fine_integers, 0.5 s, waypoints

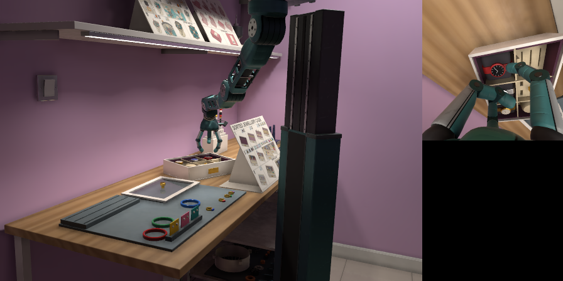R 50 -582 100, 0 -1 -100, 39 92 -1, 53, tips 0 30 107, 32 19 153, -32 19 153. Base. Camera 783 1263 489, -37 -91 -17, -93 37 2
5012,-58162,10022,6254,30742,-133,5290,0,2960,10664,3230,1865,15286,-3235,1867,15292,0,0,0

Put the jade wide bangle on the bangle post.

5836,-58085,11829,6127,30807,-25,3532,0,-1872,13596,2860,1582,13669,-2857,1580,13676,1,1,1
